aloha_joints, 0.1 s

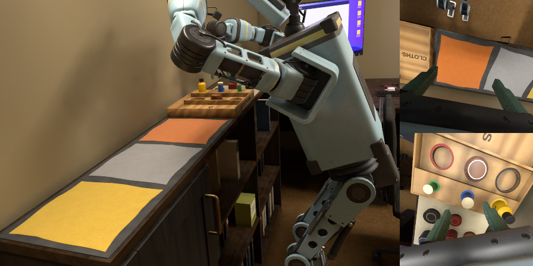R joints 126 50 -85 106 104 -103 116, 462 -250 112, 0 0 -100, 85 53 0, 62. L joints 141 41 -75 104 122 -116 73, 384 197 259, 0 0 -100, 0 100 0, 110. Torso joints 448. Base. Camera -106 1345 429, 38 -86 -33, -92 -37 -10
[2.456, 0.717, -1.315, 1.813, 2.135, -2.016, 1.276, 1.00, 2.204, 0.866, -1.486, 1.845, 1.813, -1.796, 2.023, 0.57, 0.448, 0.000, 0.000, 0.000]

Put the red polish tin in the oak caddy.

[2.457, 0.716, -1.315, 1.812, 2.135, -2.017, 1.276, 1.00, 2.190, 0.966, -1.474, 1.832, 1.789, -1.825, 1.901, 0.57, 0.449, 0.000, 0.000, 0.000]
